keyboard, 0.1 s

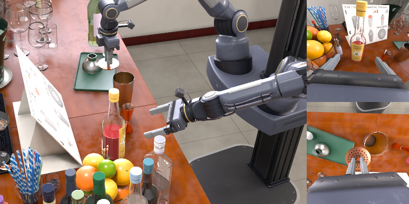R -113 1114 1666, 0 100 0, 42 0 -91, 13. L 54 1098 1278, -86 49 12, 14 0 99, 110. Base. Camera 1294, 3 62 78, 100 -6 0

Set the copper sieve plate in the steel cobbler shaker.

R> d12 r1 s13 q2 x13
